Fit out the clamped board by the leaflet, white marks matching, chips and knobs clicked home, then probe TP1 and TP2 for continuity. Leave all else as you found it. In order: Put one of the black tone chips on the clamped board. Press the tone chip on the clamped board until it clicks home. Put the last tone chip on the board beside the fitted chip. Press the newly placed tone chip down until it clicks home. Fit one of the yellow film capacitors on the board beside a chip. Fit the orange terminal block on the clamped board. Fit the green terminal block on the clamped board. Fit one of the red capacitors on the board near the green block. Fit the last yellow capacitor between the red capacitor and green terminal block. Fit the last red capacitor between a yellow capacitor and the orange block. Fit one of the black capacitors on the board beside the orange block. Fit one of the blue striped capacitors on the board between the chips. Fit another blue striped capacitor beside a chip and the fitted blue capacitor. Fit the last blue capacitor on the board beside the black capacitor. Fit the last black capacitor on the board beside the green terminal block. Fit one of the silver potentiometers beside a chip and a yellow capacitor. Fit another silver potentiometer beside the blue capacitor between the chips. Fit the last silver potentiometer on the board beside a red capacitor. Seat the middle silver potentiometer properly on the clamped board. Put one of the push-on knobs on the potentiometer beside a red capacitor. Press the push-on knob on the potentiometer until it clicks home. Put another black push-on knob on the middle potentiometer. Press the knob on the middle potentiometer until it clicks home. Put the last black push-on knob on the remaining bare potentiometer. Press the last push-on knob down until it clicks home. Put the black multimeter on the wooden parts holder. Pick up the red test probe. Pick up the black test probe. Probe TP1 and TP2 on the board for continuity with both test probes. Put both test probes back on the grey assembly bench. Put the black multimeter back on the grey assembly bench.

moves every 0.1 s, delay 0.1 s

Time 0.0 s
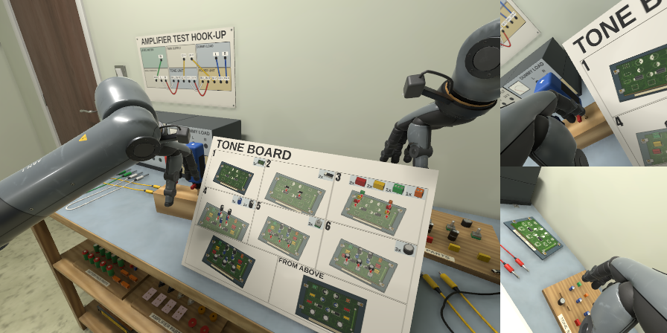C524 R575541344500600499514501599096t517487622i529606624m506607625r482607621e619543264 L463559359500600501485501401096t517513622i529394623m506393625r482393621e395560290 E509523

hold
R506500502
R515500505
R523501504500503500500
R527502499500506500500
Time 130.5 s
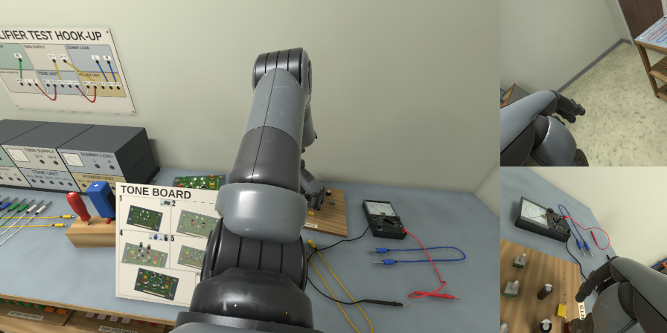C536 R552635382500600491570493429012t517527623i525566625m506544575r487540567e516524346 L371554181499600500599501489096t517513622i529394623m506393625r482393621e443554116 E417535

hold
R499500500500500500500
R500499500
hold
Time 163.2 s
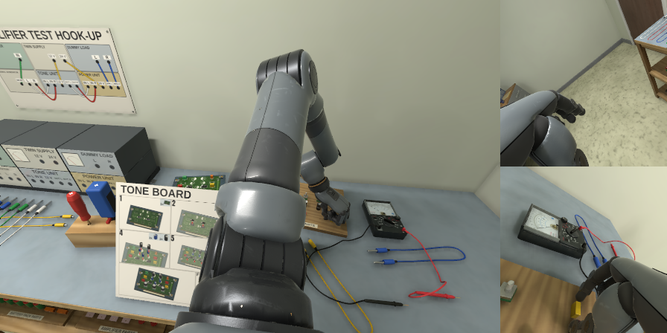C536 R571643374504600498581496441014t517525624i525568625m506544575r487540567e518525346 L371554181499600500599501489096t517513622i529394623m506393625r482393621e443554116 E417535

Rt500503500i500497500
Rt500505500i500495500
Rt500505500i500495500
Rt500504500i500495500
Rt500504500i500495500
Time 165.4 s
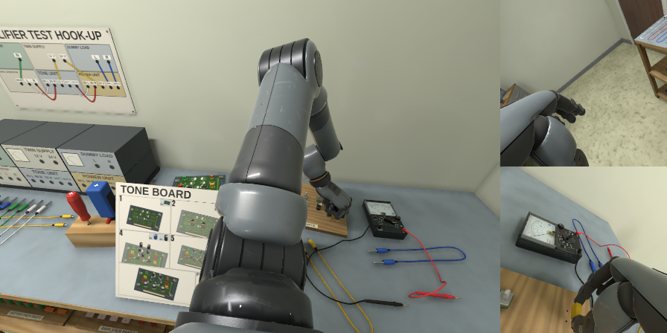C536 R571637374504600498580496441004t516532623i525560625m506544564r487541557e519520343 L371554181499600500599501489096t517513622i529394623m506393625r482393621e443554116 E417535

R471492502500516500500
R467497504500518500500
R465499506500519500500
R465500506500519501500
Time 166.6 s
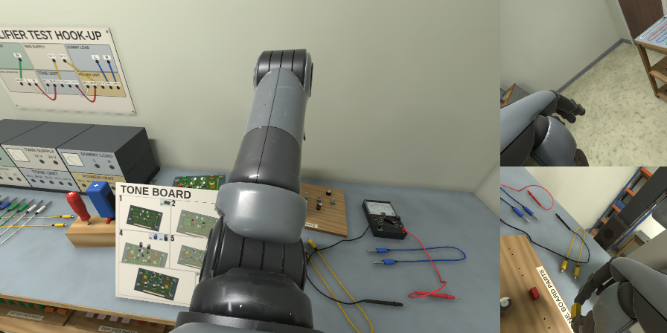C536 R529631381501600496516496401004t516532623i525560625m506545563r486543556e517524346 L371554181499600500599501489096t517513622i529394623m506393625r482393621e443554116 E417535

R466501510501519500500
R467500511500519501500t504512497
R466500511500518501500
R466500511501518500500
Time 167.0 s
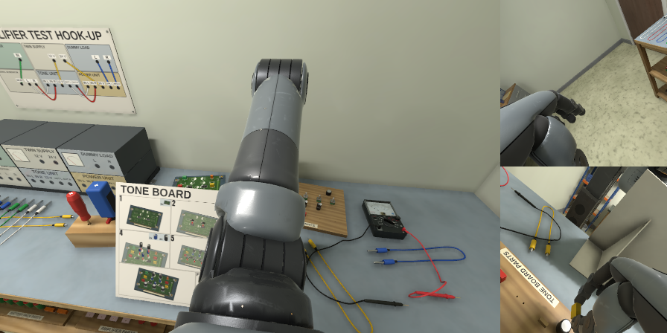C536 R514631385500600496487496401004t516532623i525560625m506545563r486543556e515528348 L371554181499600500599501489096t517513622i529394623m506393625r482393621e443554116 E417535

R466501511501519500500
R467501511501519501500
R467500511501518501500
R466500511501518500500
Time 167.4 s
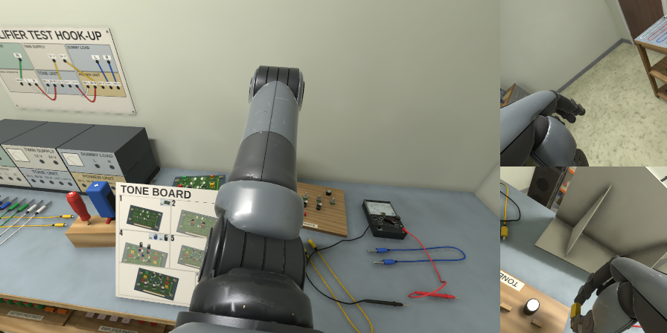C536 R499631390499600496460496408004t517532623i525560625m506545563r486543556e514531350 L371554181499600500599501489096t517513622i529394623m506393625r482393621e443554116 E417535

R467500512500519500500
R467500513500519501500
R467501512501518501500
R467501512501518500500
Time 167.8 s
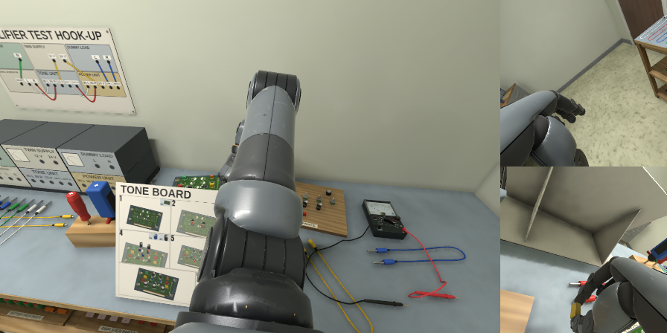C536 R484631395498600496436496423004t517532623i525560625m506545563r486543556e513533351 L371554181499600500599501489096t517513622i529394623m506393625r482393621e443554116 E417535

R467500513501519500500
R467500513501519501500
R467501513501518501500
R467501514501518501500
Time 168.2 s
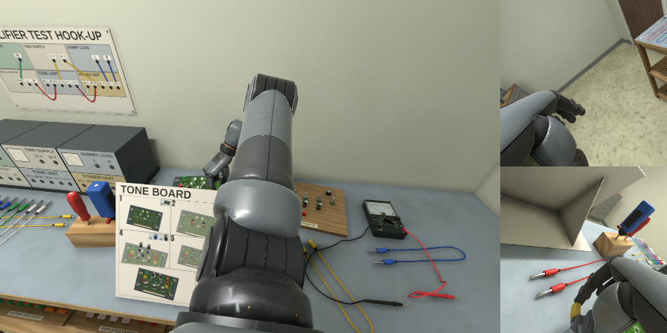C536 R470632401497600497417496444004t517532623i525560625m506545563r486543556e512535351 L371554181499600500599501489096t517513622i529394623m506393625r482393621e443554116 E417535

R467500515501519501500
R468501514501519500500
R468501514501519500500
R468501515501518500500
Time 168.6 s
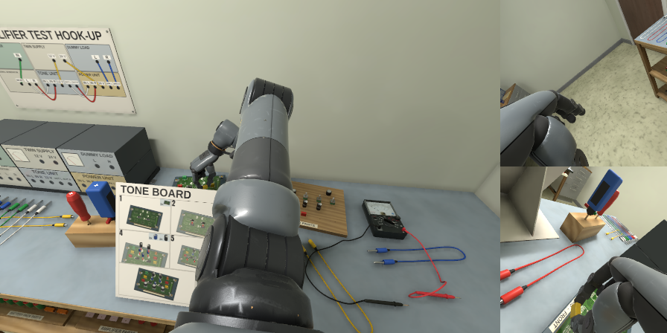C536 R455632407497600497405496469004t517532623i525560625m506545563r486543556e510538352 L371554181499600500599501489096t517513622i529394623m506393625r482393621e443554116 E417535

R468501516501518500500
R468501517502519501500
R469502518502519501500
R471501520501518500500
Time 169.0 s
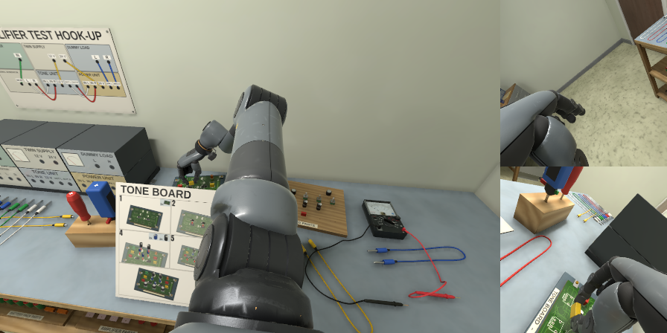C536 R442633413496600498400496497004t517532623i525560625m506545563r486543556e507542354 L371554181499600500599501489096t517513622i529394623m506393625r482393621e443554116 E417535

R477503522501517500500
R484505522501516500500
R492511516501511500500
R497515508
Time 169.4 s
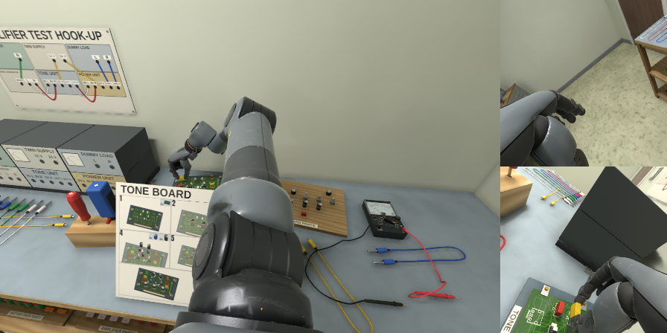C536 R431634423496600499403497523004t517532623i525560625m506545563r486543556e502549355 L371554181499600500599501489096t517513622i529394623m506393625r482393621e443554116 E417535

R500511503501501500500
hold
hold
hold
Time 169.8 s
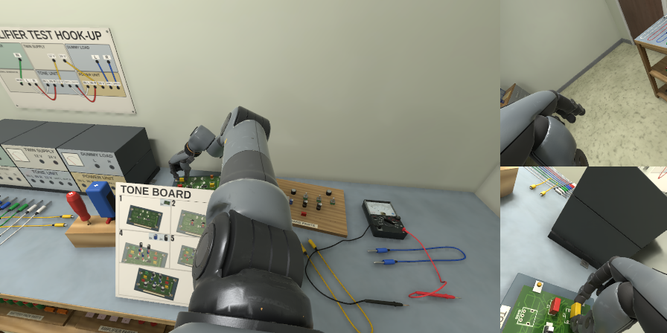C536 R431638425496600500404497527004t517532623i525560625m506545563r486543556e500553355 L371554181499600500599501489096t517513622i529394623m506393625r482393621e443554116 E417535

R500502500501499499500e496499500
R500505500501498498500
R500505500
R500505500
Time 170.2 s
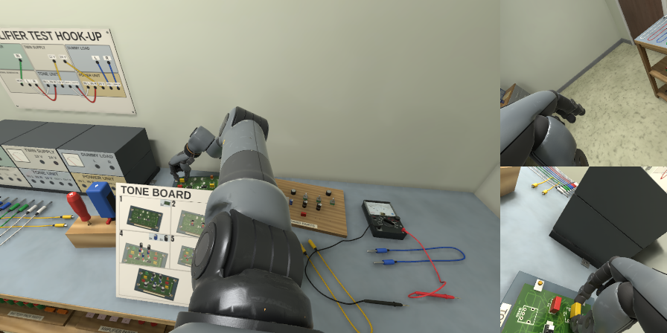C536 R431640425498600501403497525004t517532623i525560625m506545563r486543556e498553355 L371554181499600500599501489096t517513622i529394623m506393625r482393621e443554116 E417535

R500503500
R501503500
R501503500
R500504500t503513496i499488496
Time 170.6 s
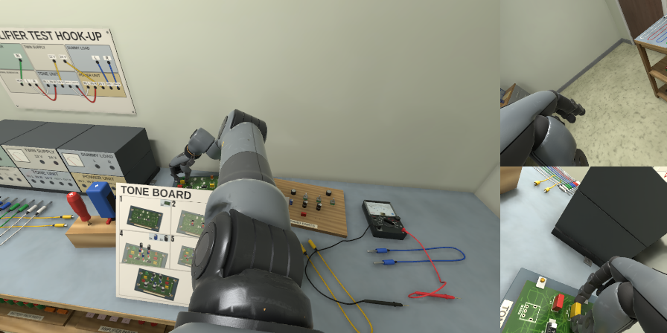C536 R431641425498600501403498525004t517532623i525560625m506545563r486543556e498554355 L371554181499600500599501489096t517513622i529394623m506393625r482393621e443554116 E417535

hold
hold
hold
Rt502510497i499491497
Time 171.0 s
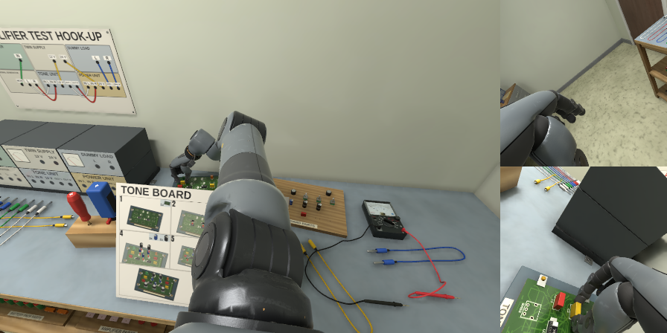C536 R431642425498600501403498525004t517532623i525560625m506545563r486543556e498555355 L371554181499600500599501489096t517513622i529394623m506393625r482393621e443554116 E417535

Rt501503499i500497499
Rt500499500i500501500
Rt500499500i500501500
Rt500498500i500502500
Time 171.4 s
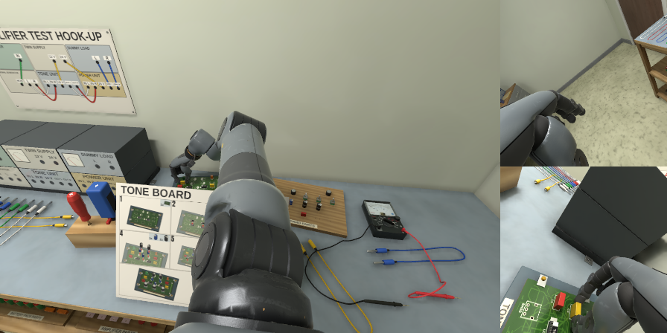C536 R431642425498600501403498525006t517531623i525561625m506545563r486543556e498555355 L371554181499600500599501489096t517513622i529394623m506393625r482393621e443554116 E417535

Rt500498500i500502500
Rt500497500i500503500
Ri500503500
Ri500503500
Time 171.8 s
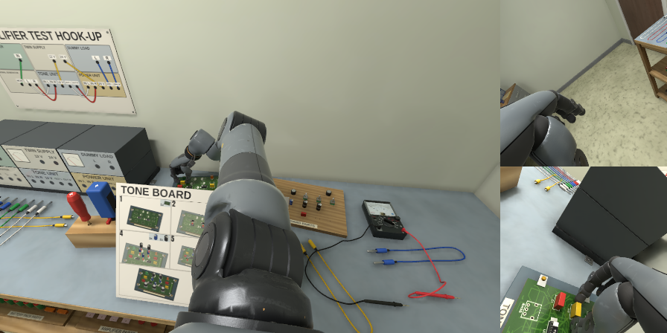C536 R431642425498600501403498525010t516528623i525564625m506545563r486543556e498555355 L371554181499600500599501489096t517513622i529394623m506393625r482393621e443554116 E417535

hold
Rt501500500i500501500
hold
R500499500i500499500
R500495500
R501490500m500499503r500499502
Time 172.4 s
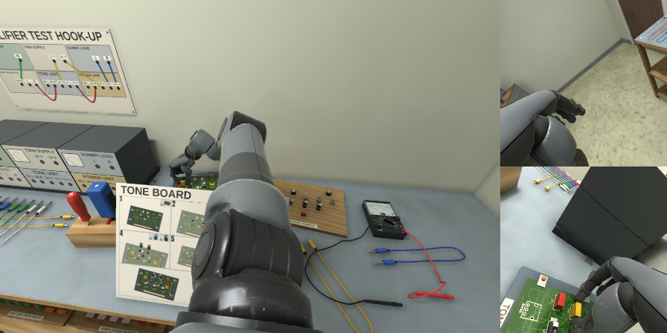C536 R431642425498600501403498525011t517528623i525565625m506545563r486543556e498555355 L371554181499600500599501489096t517513622i529394623m506393625r482393621e443554116 E417535

R507484498i500501500m500499507r500499505
R515479495500501500500i500501500m500498507r500499505
R528478490499502501500m500500507r500499505
R539480486499503501500m500500505r500499505
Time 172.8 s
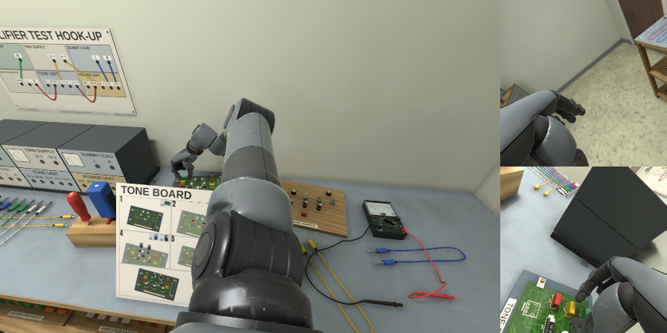C536 R435635423498600501403498526010t517527623i525566625m506543570r487542561e502548355 L371554181500600500599501489096t517513622i529394623m506393625r482393621e443554115 E417535

R544480484500504501500r500499505
R545480484500504500500
R546480484499504500500
R546481483499504500500m500500501e524470480
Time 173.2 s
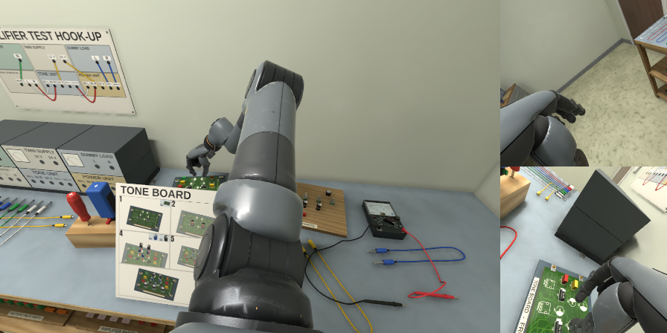C536 R454626417497600502405497532011t517527623i525566625m506543574r487541566e513530350 L371554181499600500599501489096t517513622i529394623m506393625r482393621e443554116 E417535

R546482483499504500500
R546484483499504500500
R547485483499504500500
R547486483499504501500
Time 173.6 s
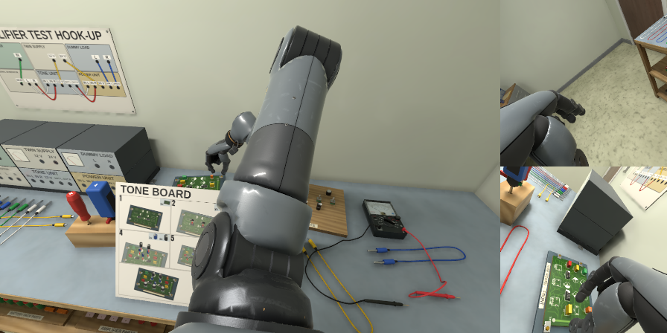C536 R474618410496600502407496538011t517527623i525566625m506543575r487541566e523517340 L371554181499600500599501489096t517513622i529394623m506393625r482393621e443554116 E417535

R547488483499504501500
R548491483499504500500
R549494483499504500500
R548496482499504500500e498485487
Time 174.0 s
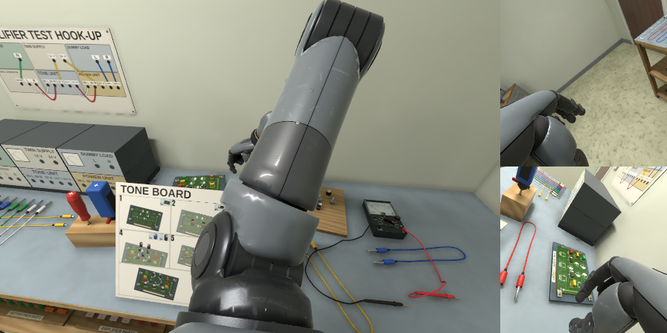C536 R495613403495600502410495543011t517527623i525566625m506543575r487541566e531509330 L371554181499600500599501489096t517513622i529394623m506393625r482393621e443554116 E417535

R548499482500503500500e484484494
R548502483500503500500e482489499
R548506483499504500500e484497505
R547510483499504500500e483503512
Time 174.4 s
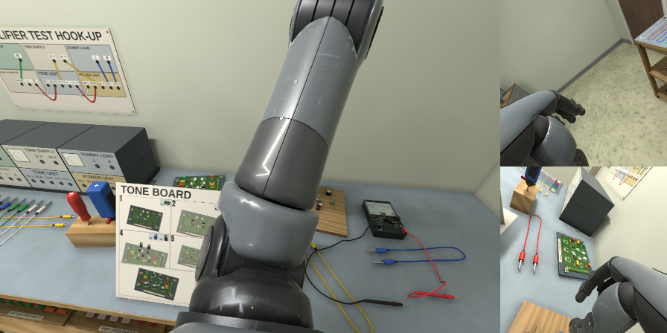C536 R516613396495600503413494548011t517527623i525566625m506543575r487541566e528504327 L371554181499600500599501489096t517513622i529394623m506393625r482393621e443554116 E417535

R547514483499504500500e482510519
R545518484499504500500e482518525
R543523485500503500500e484528531
R540527486500502500500e487537533
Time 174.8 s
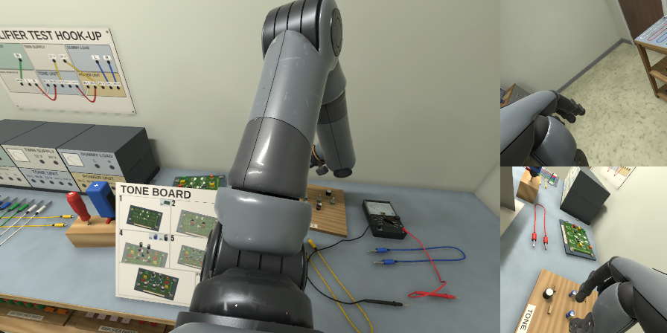C536 R536620389494600502416494554011t517527623i525566625m506543575r487541566e520508334 L371554181499600500599501489096t517513622i529394623m506393625r482393621e443554116 E417535

R534531488e492543531
R527533490e496544526
R516530494e500535518
R507524497
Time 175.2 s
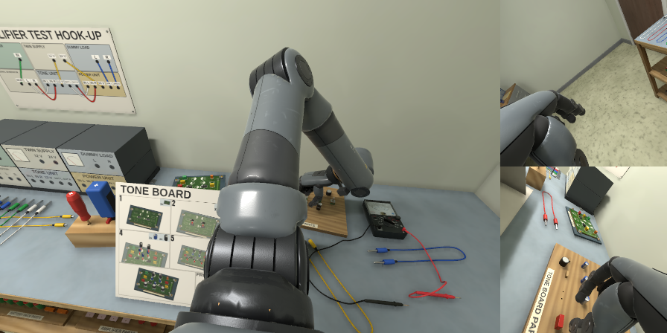C536 R550633384494600502417494555011t517527623i525566625m506543575r487541566e516525347 L371554181499600500599501489096t517513622i529394623m506393625r482393621e443554116 E417535

R501513499
R499504499500500500500
hold
hold
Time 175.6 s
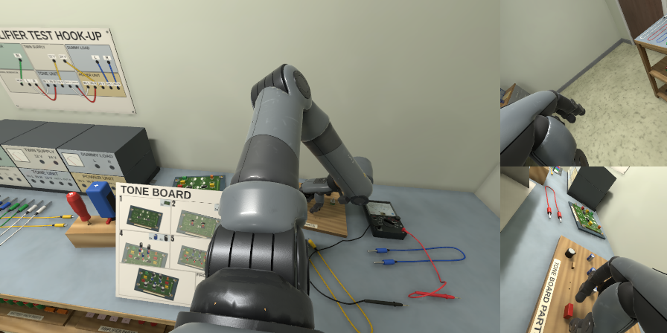C536 R550638384494600502417493555011t517527623i525566625m506543575r487541566e517532350 L371554181499600500599501489096t517513622i529394623m506393625r482393621e443554116 E417535

R496505499500501500500t499497500i500502500
R493511497500502500500
R495512497t500498500
R499509499
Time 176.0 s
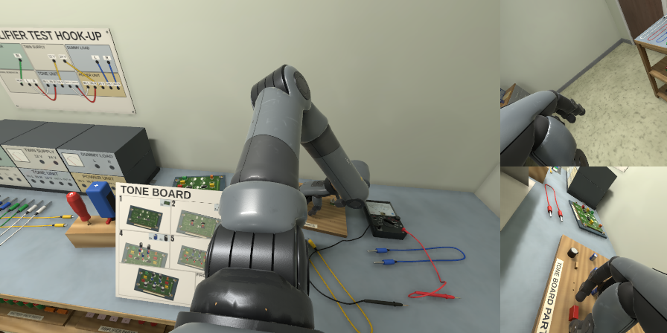C536 R548641383494600502418493556014t517525623i525567625m506543575r487541566e517532350 L371554181499600500599501489096t517513622i529394623m506393625r482393621e443554116 E417535

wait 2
R500500500
hold
Rt500503500i500498500
Rt500505500i500495500
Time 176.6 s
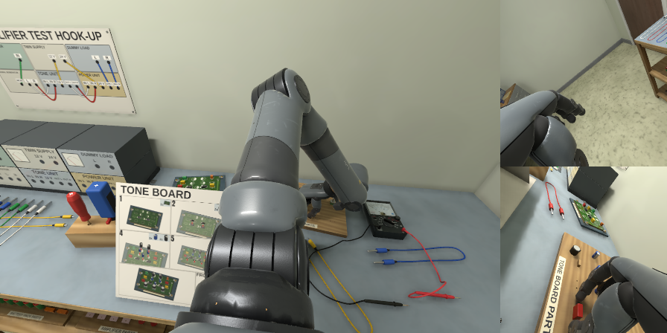C536 R548643383494600503418493556014t517525623i525568625m506543575r487541566e517534350 L371554181499600500599501489096t517513622i529394623m506393625r482393621e443554116 E417535

hold
Rt500504500i500495500
Rt500503500i500495500
Rt500503500i500495500
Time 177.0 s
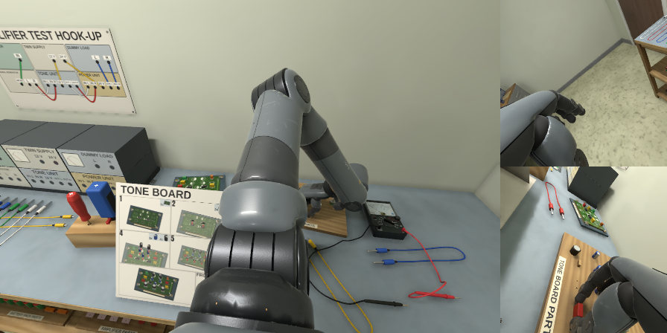C536 R548643383494600503418494556007t517530623i525563625m506543575r487541566e517534350 L371554181499600500599501489096t517513622i529394623m506393625r482393621e443554116 E417535

Rt500501500i500498500
Rt501506498i500494497m500500498r500500499
Rt501511497i499490496m500500497r500500497
Rt501513496i499488495
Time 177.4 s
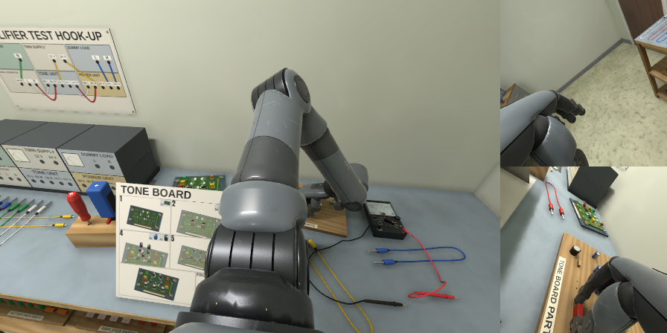C536 R548643383494600503418493556005t517530624i525561625m506543575r487541566e517534350 L371554181499600500599501489096t517513622i529394623m506393625r482393621e443554116 E417535

Rm500500497r500500497
Rm500500497r500500497
Rt503511497m500500497
Rm500500497r500500497
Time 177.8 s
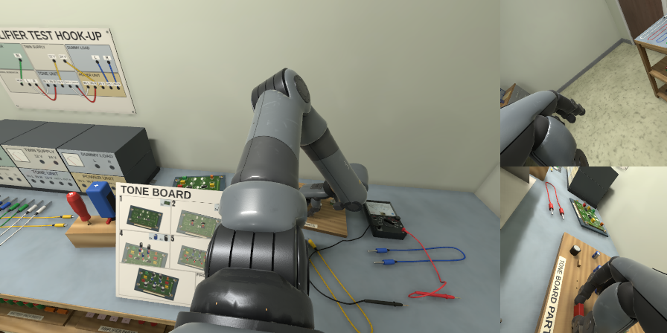C536 R548643383494600503418494556003t515532623i525560624m506543571r487541562e517534350 L371554181499600500599501489096t517513622i529394623m506393625r482393621e443554116 E417535

hold
Rt502509498i499491497m500500498
Rt501503499i500497499m500500501r500500501
Rt500499500i500501500
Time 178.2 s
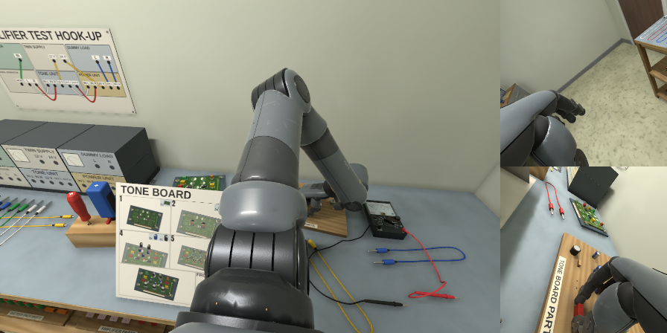C536 R548643383494600503418494556004t516532623i525560624m506543568r487541560e517534350 L371554181499600500599501489096t517513622i529394623m506393625r482393621e443554116 E417535

Rt500499500i500501500
Rt500498500i500502500
Rt500498500i500502500
Rt500497500i500503500
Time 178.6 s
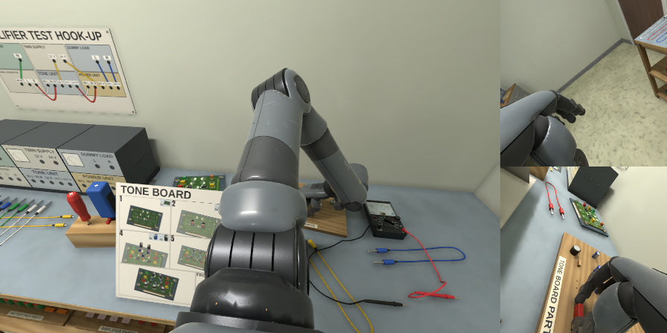C536 R548643383494600503418493556006t516530623i525562625m506543569r487541561e517534350 L371554181499600500599501489096t517513622i529394623m506393625r482393621e443554116 E417535

Rm500500501r500500502
Rt501498500i500502500m500500504r500500504
Ri500502500m500500504r500500504
R500500500500499500500m500500504r500500503
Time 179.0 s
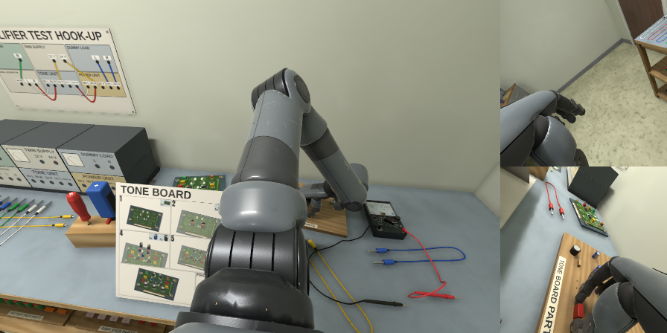C536 R548643383494600503418493556011t516527623i525565625m506543570r487541563e517534350 L371554181499600500599501489096t517513622i529394623m506393625r482393621e443554116 E417535

R500500500500496500500r500500502
R501500501500493500500
R501500502500491500500m500500501r500500501
R500500501500492500500
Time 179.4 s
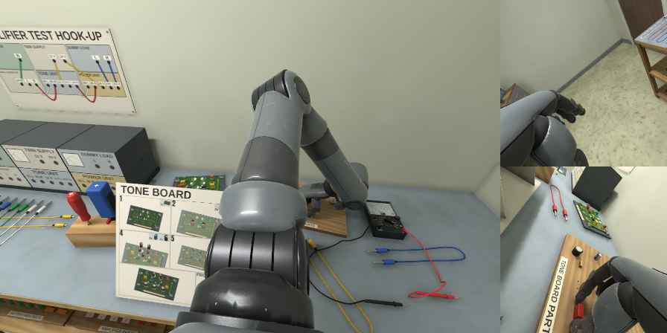C536 R549643383494600502415494552012t516527623i525566625m506543574r487541566e517535351 L371554181499600500599501489096t517513622i529394623m506393625r482393621e443554116 E417535

R500501500500495500500
hold
R500500500
Rt500499501
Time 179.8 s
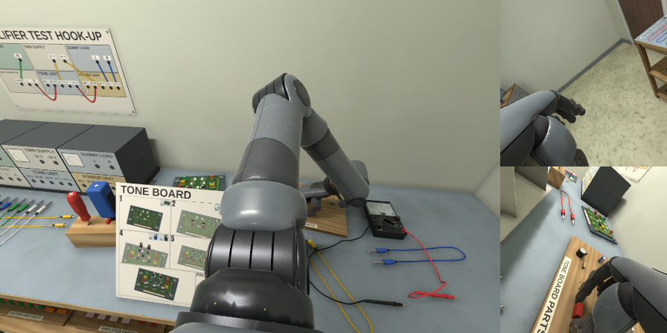C536 R549643383494600502411494544012t517527623i525566625m506543575r487541566e517536351 L371554181499600500599501489096t517513622i529394623m506393625r482393621e443554116 E417535

Rt500501500i500499500
R500500500500502500500t501503500i500497500
R500501501500503500500t501508498i500493498m500500498r500500498
R500501501500504500500t501512497i499488497m500500497r500500497
R500500500500503500500t500498501i500502501m500500501r500500501
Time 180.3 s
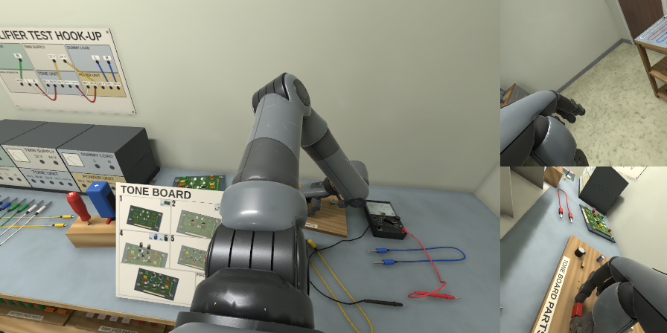C536 R549643384494600502412494547005t517531623i525562624m506543574r487541565e517536351 L371554181499600500599501489096t517513622i529394623m506393625r482393621e443554116 E417535

R500500500500502500500
Rt500495501i500505501
Rt500495501
Ri500501500
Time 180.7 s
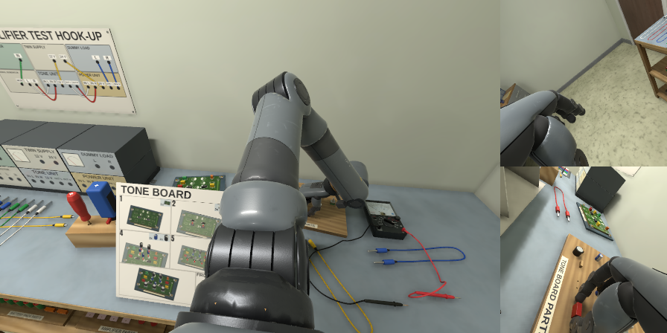C536 R549643384494600502413494550009t517529623i525565625m506543575r487541567e517535351 L371554181499600500599501489096t517513622i529394623m506393625r482393621e443554116 E417535

Rt500501501i500496500
Rt500505500i500495500
Rt500506500i500494500
Rt500507500i500494500
Rt500503499i500497499
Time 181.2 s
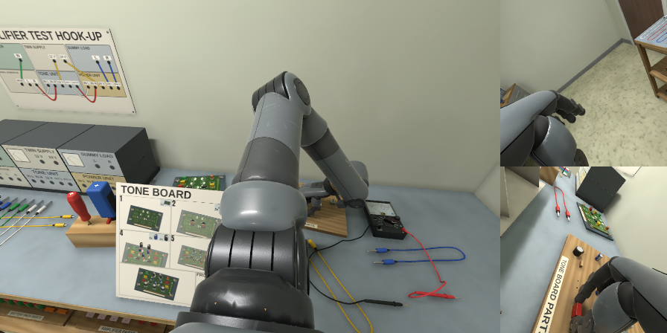C536 R549643384494600502413494550006t517530624i525562625m506543575r487541567e517535351 L371554181499600500599501489096t517513622i529394623m506393625r482393621e443554116 E417535

Rt500508497i499493497m500500498r500500498
Rt501512495i499489495m500500497r500500497
Rt502514495i499487495
Rt502513496m500500497r500500497
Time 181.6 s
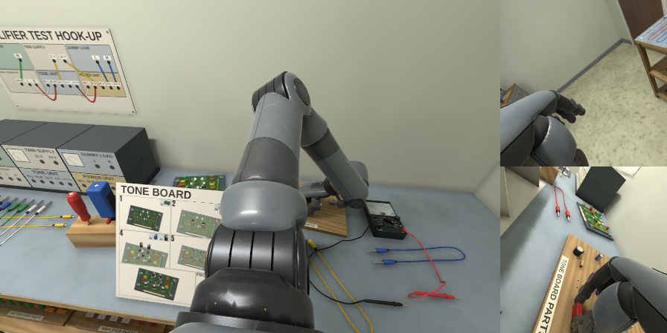C536 R549643384494600502413494550004t516532623i525560625m506543574r487541565e517535351 L371554181499600500599501489096t517513622i529394623m506393625r482393621e443554116 E417535

Ri499488496m500500497r500500497
Rt503513497m500500497
Rm500500497r500500497
hold
